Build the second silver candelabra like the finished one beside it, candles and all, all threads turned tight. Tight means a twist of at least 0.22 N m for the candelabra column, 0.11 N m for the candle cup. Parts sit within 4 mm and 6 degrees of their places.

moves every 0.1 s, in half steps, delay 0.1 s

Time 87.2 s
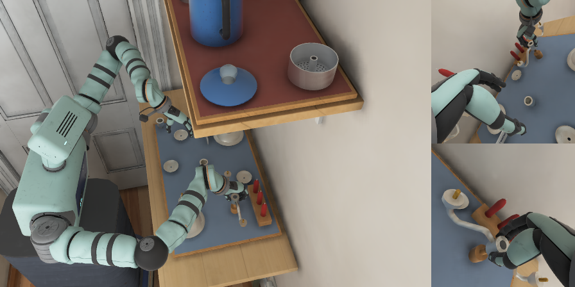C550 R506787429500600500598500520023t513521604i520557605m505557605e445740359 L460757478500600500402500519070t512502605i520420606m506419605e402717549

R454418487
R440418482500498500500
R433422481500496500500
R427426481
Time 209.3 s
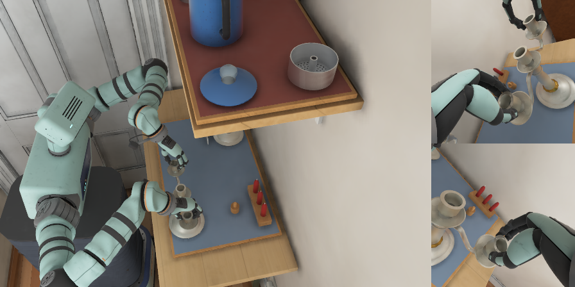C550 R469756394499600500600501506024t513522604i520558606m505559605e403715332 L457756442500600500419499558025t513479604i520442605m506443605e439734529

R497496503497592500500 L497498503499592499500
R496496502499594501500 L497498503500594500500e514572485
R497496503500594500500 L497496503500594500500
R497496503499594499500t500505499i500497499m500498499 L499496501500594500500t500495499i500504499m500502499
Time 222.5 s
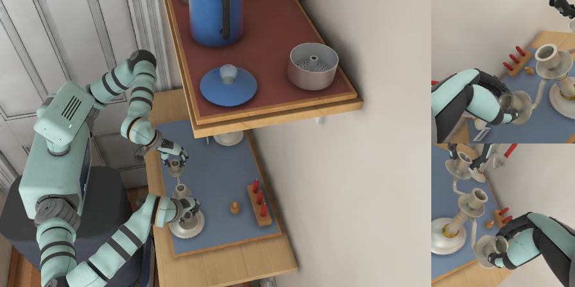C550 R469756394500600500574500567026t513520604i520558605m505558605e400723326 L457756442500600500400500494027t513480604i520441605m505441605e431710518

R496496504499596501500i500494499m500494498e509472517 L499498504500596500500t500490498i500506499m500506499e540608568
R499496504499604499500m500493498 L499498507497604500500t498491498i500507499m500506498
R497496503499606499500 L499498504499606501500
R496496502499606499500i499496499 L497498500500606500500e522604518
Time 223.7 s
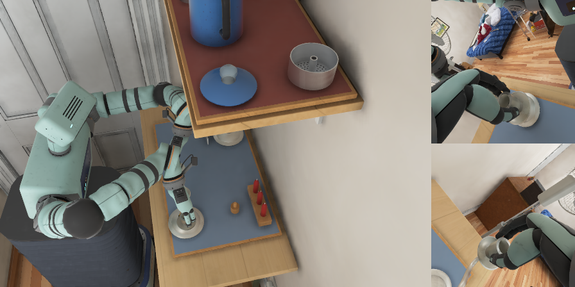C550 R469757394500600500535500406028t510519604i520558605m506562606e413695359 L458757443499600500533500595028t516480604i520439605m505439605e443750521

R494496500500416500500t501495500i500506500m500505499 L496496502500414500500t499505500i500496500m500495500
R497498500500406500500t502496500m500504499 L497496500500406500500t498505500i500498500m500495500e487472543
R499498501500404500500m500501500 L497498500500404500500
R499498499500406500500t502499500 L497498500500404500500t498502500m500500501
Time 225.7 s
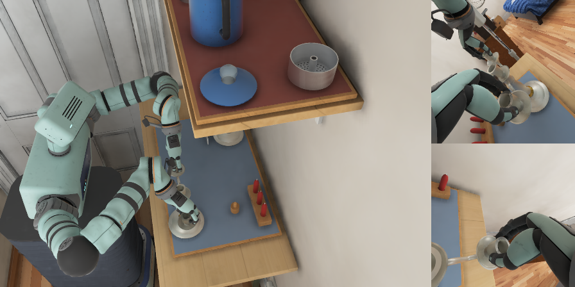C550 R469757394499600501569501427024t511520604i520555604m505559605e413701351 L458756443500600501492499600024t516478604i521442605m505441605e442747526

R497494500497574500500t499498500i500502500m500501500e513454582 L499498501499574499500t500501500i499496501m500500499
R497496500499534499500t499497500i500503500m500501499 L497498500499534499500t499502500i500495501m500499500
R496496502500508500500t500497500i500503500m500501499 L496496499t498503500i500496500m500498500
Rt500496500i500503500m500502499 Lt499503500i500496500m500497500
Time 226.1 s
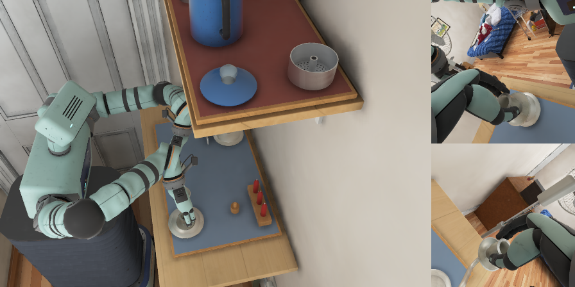C550 R469757394500600500532500405028t510518604i520557604m506561605e414695361 L458757443500600499535501594028t516480604i520439606m505439605e443750521

Ri500503500m500503500 Lt500503500
Rm500502500 Lt500502500i500498500
Rt501499500i500503500 Lt499502500m500499500
R499498501t502499501i500503501 Lt498502500
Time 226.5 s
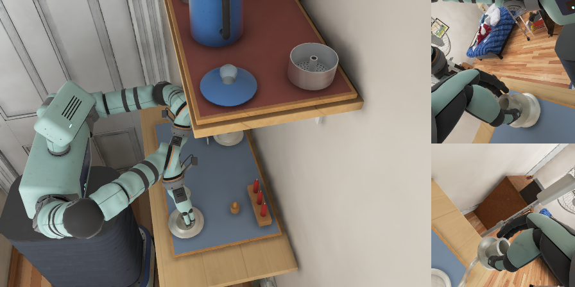C550 R469756394500600500532500405034t510515604i520561604m506564605e414695361 L458756443500600500534500594034t516483604i520435606m505437605e443749521

Ri500503501m499501501 Lt498502501
L496498502500502500500t498502501
Ri500501500 Lm501499500
L499496501t499501500
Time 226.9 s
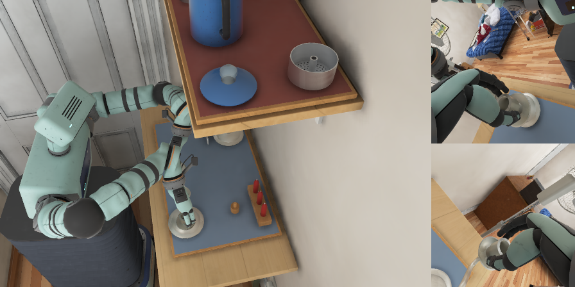C550 R469757394500600500532500405037t512514605i520564605m505565605e414695361 L457757443500600500535500594037t514485605i520435606m505436605e443749521

R499496501500492500500t500499500i500502500m500501500 L499496501500496500500t499502500i500499500m500498501
R497498500501454499500 L499498501501486499500
R496498499501412499500 L500498500501474499500m500499500
R493496496501396499500 L500498497500470500500
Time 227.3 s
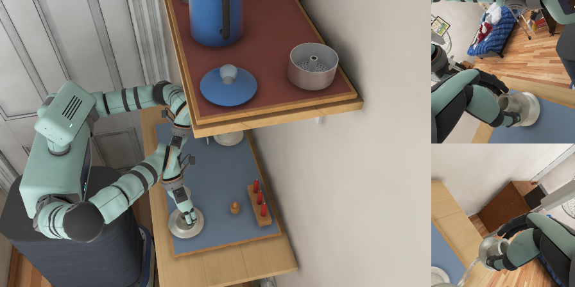C550 R469757395500600500555500416039t512514605i520565605m505566606e413701351 L458757443500600500528500596040t513487605i520434606m505434606e443749522

R493496496500392500500 L499498499500470500500
R496498499500392500500 L501498501500468500500
R497498500501392499500 L503498503500468500500
R494496500500392500500 L502496504500470500500
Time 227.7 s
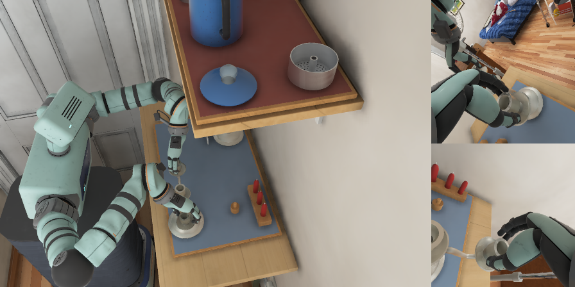C550 R468757394500600500599500483039t512514605i520566605m505566606e405716332 L459757443500600500504500600040t513487605i520434606m506434605e442748526

R494496500500390500500 L497496503500470500500
R494496500503390500500 L496498502500468500500
R497496500503392500500t501504500i500497500m500497500 L497498503500470500500t500496500i500503500m500503500
R497496500501392501500t501506500i500492500m500491500 L499496504500470500500t500491500i500509500m500508500
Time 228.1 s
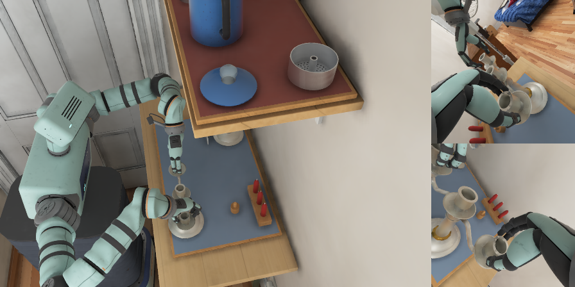C550 R467756393500600499578500562039t512514605i520566605m505566606e400724326 L459757443500600501480499598040t513487605i520434606m506434605e441745529

R499498501501400501500i500490500m500489500e539506515 L499496501499472499500t500494500i500510500m500510500
R499496501503438500500t500505500i500495500m500494500 L497498503499482499500t500495500i500506500m500505500
Rt500505500i499500500m500499500 Li500502500m500501500
R493496502500500500500t500503499i500498499m500498499 Lt501489497i499506498m500503498
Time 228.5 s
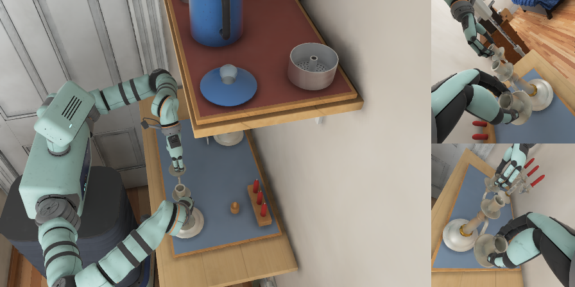C550 R468756393500600501531499595026t513519605i520560606m505558606e404725327 L459757443500600500464500593027t513481605i520441606m506442605e440742531

Rt501509497i499492498m500493497 L496496502t502480494i499511497m499509497
R497496503500504500500t502518494i499487497m500487495 Lt503474490i498515495m499513495
R497496503499510499500t503526491i498484496m500485494
R494496503499538499500 Lt502475490i498516495m500513495
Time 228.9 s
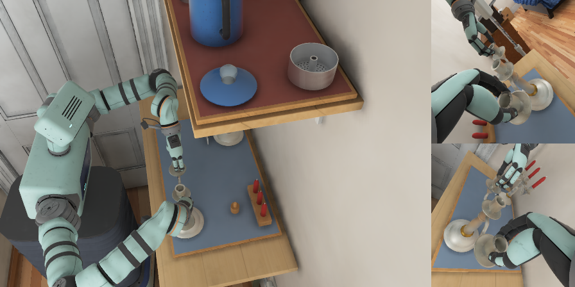C550 R467757393500600501534499594023t513521604i520558605m505556605e404725327 L459757443500600500464500593023t513478604i520442605m505443605e440742531

R494496503500570500500m499487495
R494496503500586500500i498487496 Lt502475491
R496496502500590500500t508524492i498490497 Lt502477492i497514496m500512496
R497496503500590500500t511521494i499492498m499489496 Lt502479493m500511496
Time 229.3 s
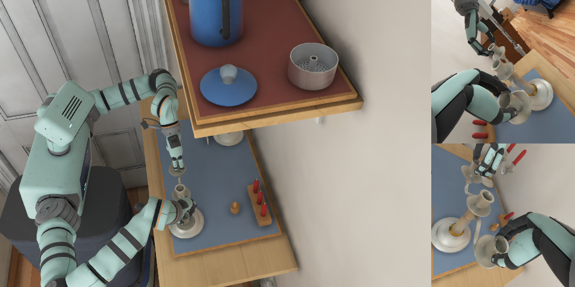C550 R467757393499600500576500565022t506522604i520555605m506557606e399723325 L459757443500600500464500593023t513478604i521443605m505443605e440742531

R497496506500584500500t513518495i499493498m499491496 Lt502480494i497513497m500510497
R497494506500552497500t516515496i498494498m499493497e513480515 Lt502481494i498512497m500509497
R497494509500518497500t516512497m500496498 Li499509497m500507497
Rt514510498i498495499m500499500 Lt502482495i499508498m500506498
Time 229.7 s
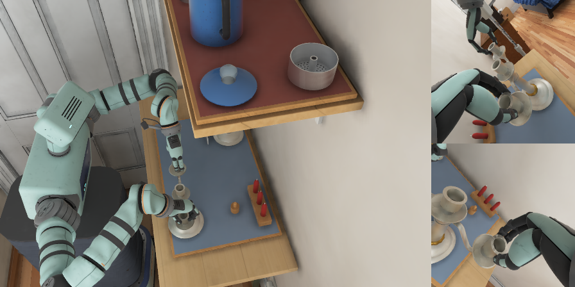C550 R467756392500600501597500523018t505523603i520556605m505552604e400720327 L459757443500600500464500593023t512480605i520444605m505444605e440742531

Lt502483496i499507498m500505498
Rt510507499i499496499 Lt502488497i499505499m500503499
R495498509t503502500i500498500m500499500 Lt501496499i500502499m500501499
R495498509500500500500t500499500i501500500m500500499 L496496502500498500500t500500499i500499500m500499500
R495496509500498500500t501499500i500501500m500501500 L497496503500496500500t500501500i500499500m500499500
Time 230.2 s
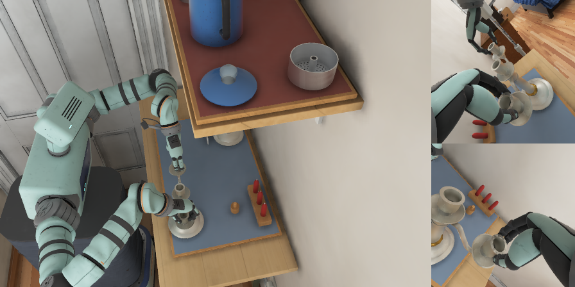C550 R467756393500600501598500522020t504522603i520557605m505552604e400720327 L459757443500600500464500593025t512481605i520444605m505444605e440742531

Rt502498500i500502500m500502500 Lt500501500i500498500m500498500
R494496506500498500500t502498500i500503500m500503500 L497496503500498500500t500502500i500498500m500497500
R494496503500492500500t503495501i500506500m500507500 L497498503500490500500t500505500i500494500m500494500e503504494
R494494503500474500500t507492501i500507500m501510500 L499498504500460500500t500506500i499492500m500491500
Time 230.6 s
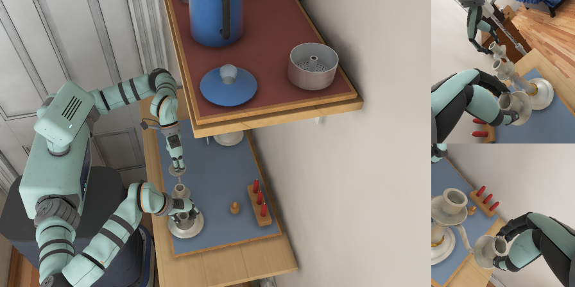C550 R467756393500600501597500524027t504519603i520559605m504557605e400720327 L459757443500600501461499592031t512483604i520440606m505440605e440742531

R496494502500458500500t508493501m501511500 L499498504500426500500t500504500i499492499
R497496500500450500500t506497501m501506501 L496498502500412500500t501501500i500497500m500497500
R499496499500448500500m500501501 L496496499500410500500m500501500
R497496500500448500500 L497496500500408500500
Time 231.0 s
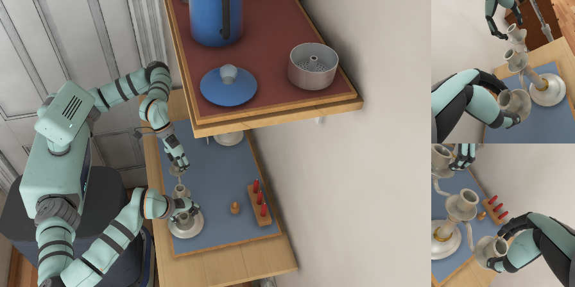C550 R466756393500600501584500554042t512512604i520565605m505567605e398723326 L459757443499600501419499558042t512488604i520433605m505433605e436726528

R499498501500446500500 L499496501500408500500i500501500e477416443
R499498501499446499500 L499496501499410499500
R499498501499448499500t501504500i500497500m500497500 L499496501499410499500t500497500i500503500m500502500
R499496501500448500500t501509500i500491500m500491500 L496496502501408499500t500491500i500508500m500508500
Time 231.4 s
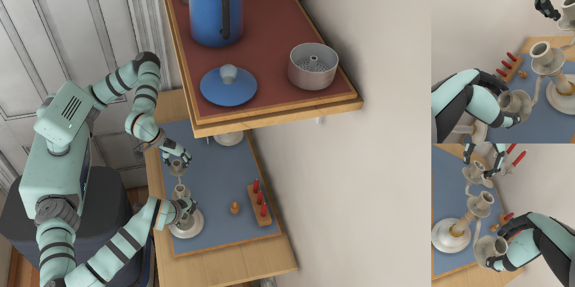C550 R467756393500600500556500583040t512513605i520565605m505566606e401724326 L459757443499600500400499492041t513487604i520434605m505434605e430707514

R497496503500452500500t501504500i500498500m500498500 L496496502501416499500t500498500i500501500m500501500
R497496503500470500500t501512498i500495499m500494498 L497496500499450499500t500489498i499505499m500505499
R497496503500490500500t500500499i500496500m500496500 Lt500497500i500504500m500503500
Rt500506499i500496500m500496499 L499498504500500500500t500497500m500504500
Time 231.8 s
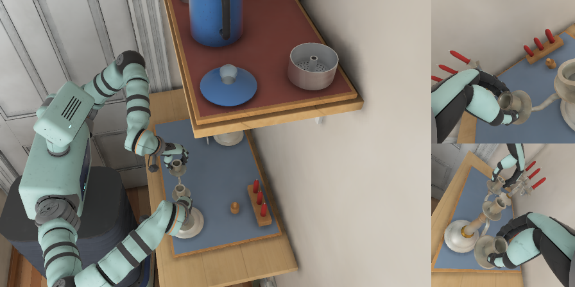C550 R467756393499600501531499595027t513520604i520560605m505560605e405725327 L459757442500600500416500446028t513480604i520439605m505439605e423699502

R499496504t501515496i499493499m500493498 Lt500503500i500499500m500504500
Rt502526491i499489496m500489495 L497496503500504500500t500496500i500502500m500501500
Rt502526491 L497496500500510500500t501485496i499506498m500505498
Rt502526491i498488497m499488496 L497498500500540500500t502480494i499510497m500507497e529534542
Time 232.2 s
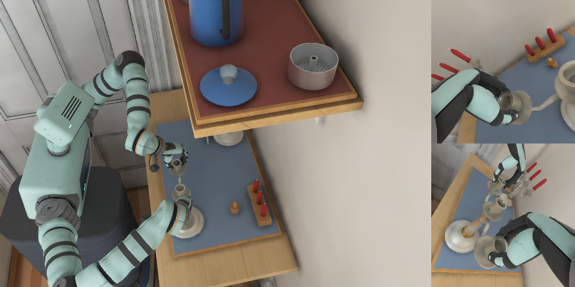C550 R467756393499600501531500595024t514521604i520557605m505558605e405725327 L459757443500600500414500448027t513481604i520441605m505442605e424699503

Ri498488497 L497498503500572500500t502482495m500508497
Rm499487495 L499498504499584501500t501482494i499511497m500509496
L499496504499588501500t499479493i499512497m500510496
Rt501524492m501489496 L499496501499588499500t496477491i498513496
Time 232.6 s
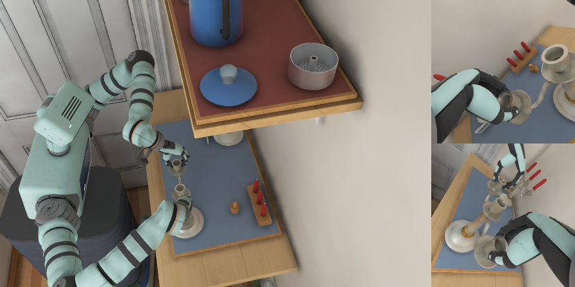C550 R467756393500600501531500595023t514521604i520557605m504557605e404725327 L459757443499600500400499499023t518478604i520442605m504444604e432713520

Rt501523492i498489497m501490496 L499496501499582499500t494477492e533592556
Rt501522493i498490497 L497496503500552500500t492478492
Rt500521493 Lt490478492m501510496
Rm500491497 Lt487479492
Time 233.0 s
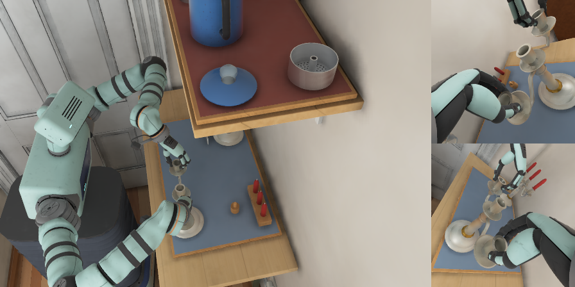C550 R467756393499600501531500595023t514521604i520557605m505557605e404725327 L459757443500600500410500544020t523476603i519442605m504444604e436725527

Rt500520494
Rt500515496i499492498m500493498 Lt493484495i500510498m501508497
R499498501499498499500t500505499i500497499m500497499 Lt496495499i500503499m501503499
R499498501499496499500t500499500i500501500m500501500 L497496503500498500500t500501500i500499500m500499500
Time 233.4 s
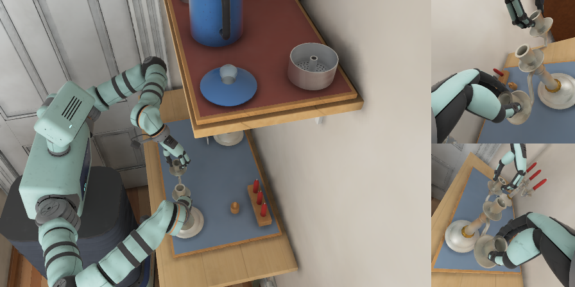C550 R467756393500600500530500595024t514521604i520558605m506558605e404725327 L459757443500600500410500544021t523476603i520442605m504444604e436725528

Rt500499500i500501500 Li499499500
Rt500499500i500502500m500502500 Lt499502500i499499500m500498500
Rt500498500i500502500m500502500 Lt499502500i500498500m500498500
R497494503t499494500i499506500m500506500 L497494503t497508500i500494500m500494500
R497478503500502500500t499493500i499507500m500507500 L497474503499498501500t492511500i501492500m501491500
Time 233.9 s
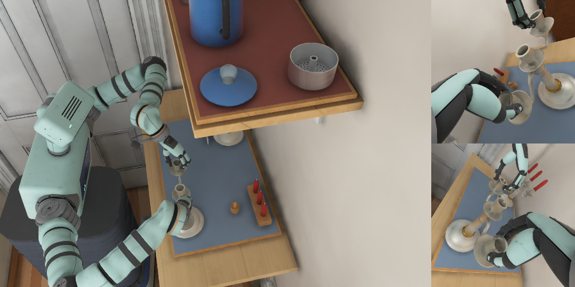C550 R467756393500600500529500596031t514517604i520561605m506562605e405725327 L459757443500600500410500544029t523480604i519438605m504440604e436725527

R499460501500504500500i500505500m500504500e503484508 L501450501t492506501i501497500m501496501
R507452493500506500500t499497500i500502500 L517434502500496500500t493501501i501501500m501500501
R517454483500508500500t499499500 L538432503501494499500i500503500
R533482468500510500500t499500500 L567462502500494500500t497498500m501501500
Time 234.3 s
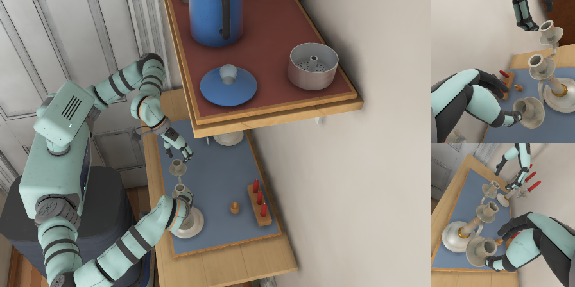C550 R469747391500600500533500594041t513512604i520566605m506566605e405722329 L464744443500600500409500541037t515486605i520435605m505436605e434719525

R546510458500512500500 L589498502500494500500
R550532453500514500500 L599524503500492500500t499500500
R546540458499514499500 L595538505500492497500
R530536471499510499500 L588546503500492497500
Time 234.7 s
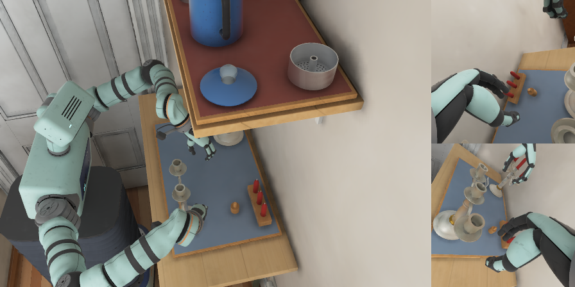C550 R480753381499600501542500591041t513512604i520566605m506566605e407725329 L485748443498600500407498536036t513485605i520436605m505436605e438725519

R514526483499506499500 L584552505500492497500
R503512494499504499500 L584556505500492497500
L584558505500494497500
L584562505500494497500
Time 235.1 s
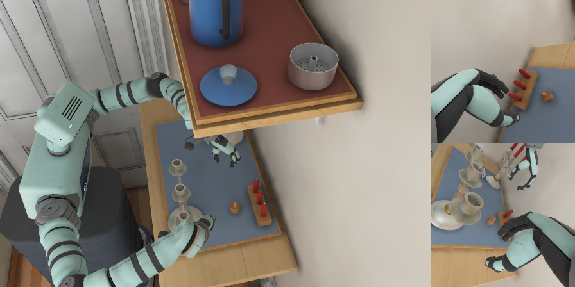C550 R482757378500600500545500589041t513512604i520566605m506566605e407726328 L504760444498600501405498531036t513485605i520436605m505436605e442735511

R499496501 L582562503500492497500
L581562502498492496500
L574562504500494497500
L555552503500494497500
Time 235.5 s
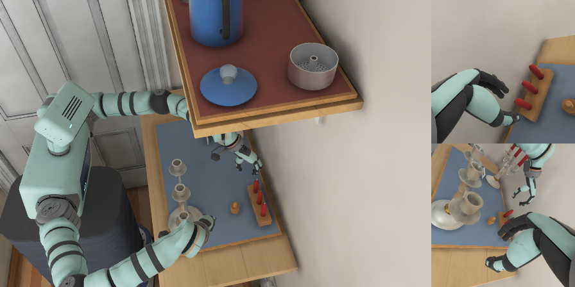C550 R482758378500600500545500589041t513512604i520566605m506566605e407726328 L522774444498600500403498526036t513485605i520436605m505436605e443743497

L534538502
L514518502500498497500
L500504503
hold
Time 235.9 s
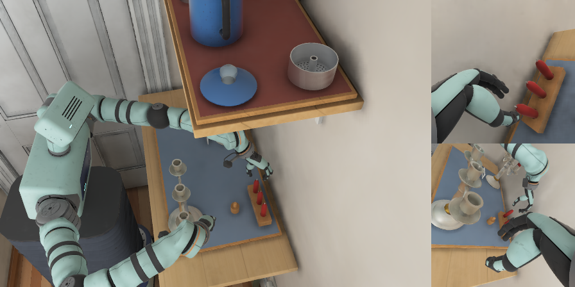C550 R482757378500600500545500589041t513512604i520566605m506566605e407726328 L528780444499600500403499524036t513485605i520436605m505436605e441744487

hold
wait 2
R497496503
hold
hold
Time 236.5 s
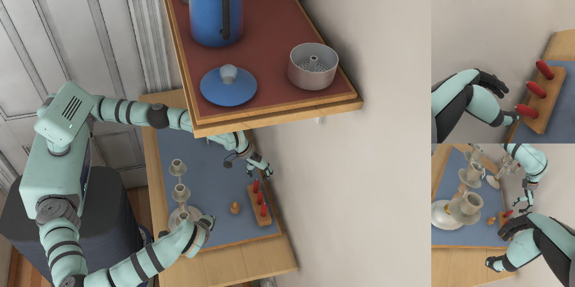C550 R482757378500600500545500589041t513512604i520566605m506566605e408726329 L528780444499600500403499524036t513485605i520436605m505436605e441745487

L492518506499500499500
R496496502 L487540507
R497496503 L490550507
L493550504
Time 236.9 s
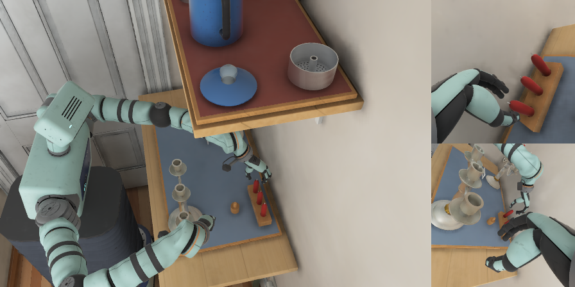C550 R482757379500600500545500589041t513512604i520566605m506566605e407726328 L527788445500600500403500524036t513485605i520436605m505436605e443750493

L493538502
L493524502
L494510503
hold
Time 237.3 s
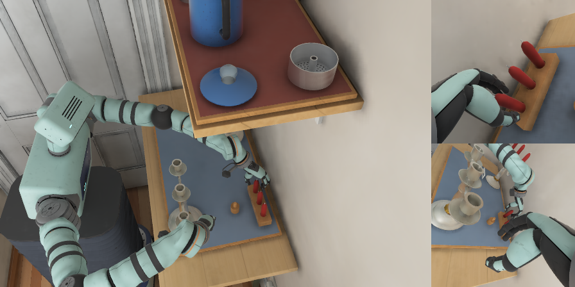C550 R482757378500600500545500589041t513512604i520566605m506566605e407726328 L527794444500600500403500524036t513485605i520436605m505436605e443753494

hold
Lt500497500i500502500m500503500
Lt500491500i500508500m500508500
Lt500488500i500511500m500512500
Lt500488500i500511500m500512500
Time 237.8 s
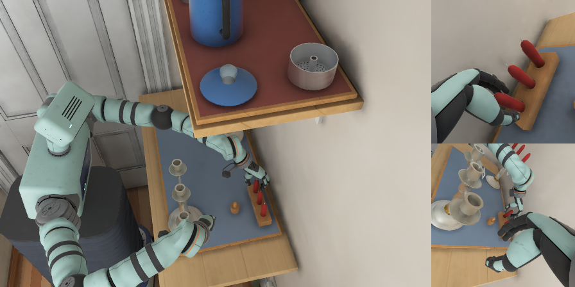C550 R482757378500600500545500589041t513512604i520566605m506566605e407726328 L527794445500600500403500524027t513480605i520441605m505441605e443753494

Lt500498500i500501500m500501500
Lt500495498i500501499m500502498
Lt501489496i499503498m500503497
Lt501488496i499506499m499506498
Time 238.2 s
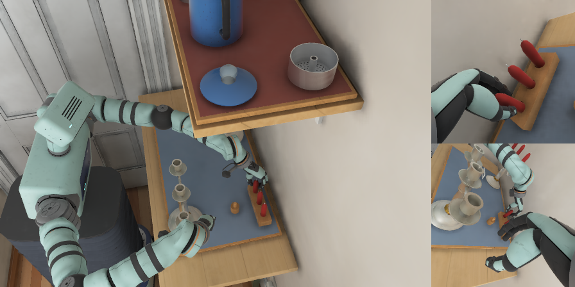C550 R482757378500600500545500589041t513512604i520566605m506566605e407726328 L527794445500600500403500524015t513474604i520446605m506447605e443753494

L494494503
L494478503i499506498
L494462503t500490497i499507498m500506498
L494450503499504499500t500489497
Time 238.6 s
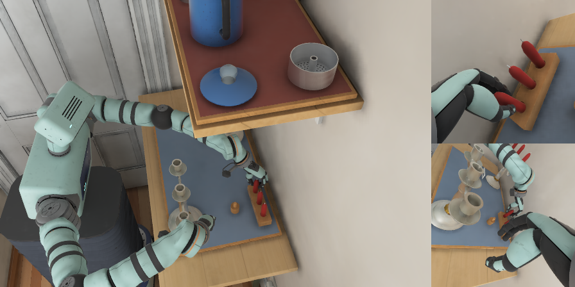C550 R482757378500600500545500589041t513512604i520566605m506566605e407726328 L527792445500600500403500524013t513473604i520446605m505448605e443752494

L490442502501510499500
L473432502500516500500
L456422503500520500500
L439418503500524500500e503468558
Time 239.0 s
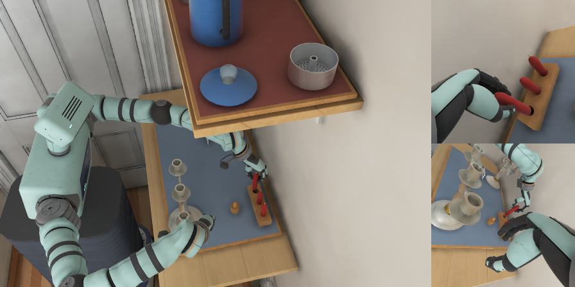C550 R482757378500600500545500589041t513512604i520566605m506566605e407726328 L524779444500600500405500533013t513473604i520447605m505448605e444746500

Re504498504 L428420503500524500500e500466558
L422424503499524501500
L419424501499526501500
L418430499500526503500
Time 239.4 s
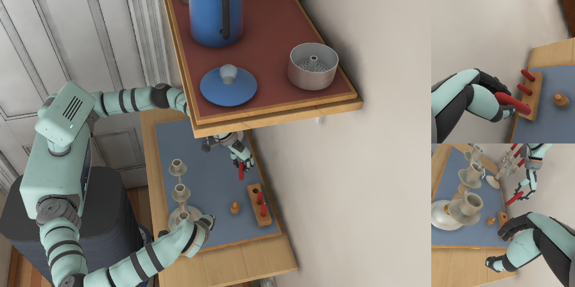C550 R482757379500600500545500589041t513512604i520566605m506566605e407725329 L509762444501600500413501550013t513473604i520447605m505448605e443739513

L418432499500524503500
L417432501500524503500
L414434501500524503500
L414436501499526501500
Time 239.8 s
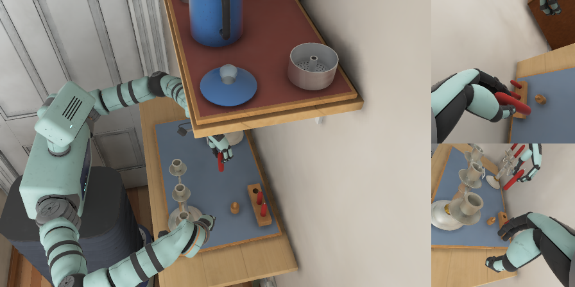C550 R482757378500600500545500589041t513512604i520566605m506566605e407725329 L491747444501600500424500565013t513473604i520447605m505448605e440732520

L414438501499526501500
L409440500500524503500
L409448500501524501500
L414460501500522500500
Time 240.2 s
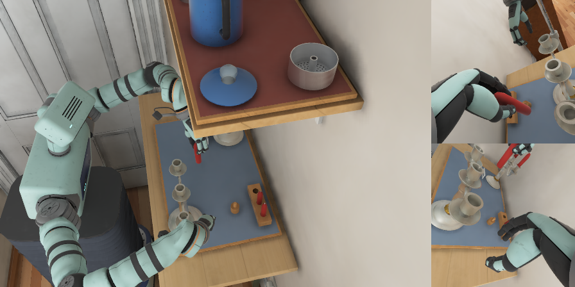C550 R482757378500600500545500589041t513512604i520566605m506566605e407725329 L472735444501600500437501578013t513473604i520447605m505448605e437725524

L424478502500520503500
L449502501500514503500
L477522501499508501500
L493518502
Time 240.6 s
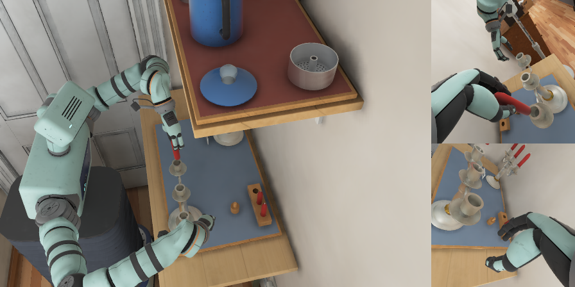C550 R482757378500600500545500589041t513512604i520566605m506566605e407726329 L459733443501600500448501585013t513473604i520447605m505448605e436725528

hold
L496498502
hold
hold
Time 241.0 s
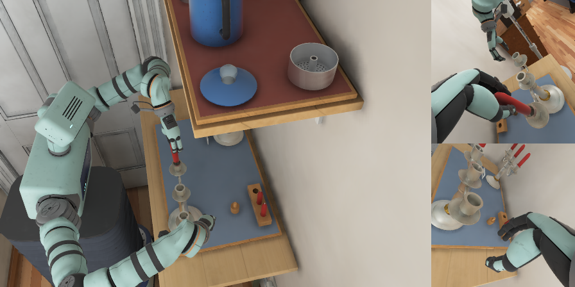C550 R482757378500600500545500589041t513512604i520566605m506566605e407725329 L458735443500600499448501586013t513473604i520447605m505448605e436725528

hold
L502502504499500501500
L503506503496500504500
L500508503
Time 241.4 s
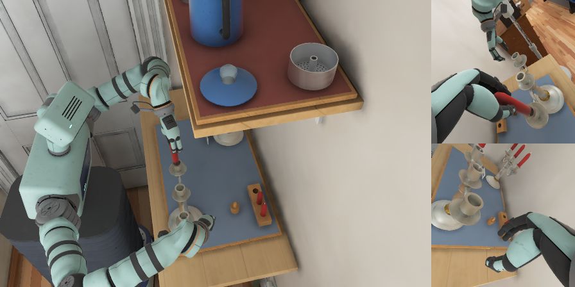C550 R482757378500600500545500589041t513512604i520566605m506566605e407726329 L459735443499600499448501586013t513473604i520447605m505448605e437727528

L499510501
L497510503
L496512502
L497516503
